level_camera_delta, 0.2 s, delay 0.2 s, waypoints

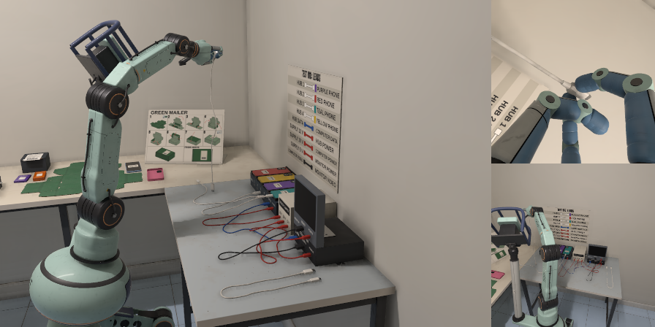R -124 131 1866, 50 25 83, 13 -97 21, 20, tips 0 28 101, 13 4 133, -12 1 132. Base. Camera 710, -1 30 95, 100 2 0

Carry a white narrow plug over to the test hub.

R450560480490486506486t500500499i489497493m512501494 B500500500
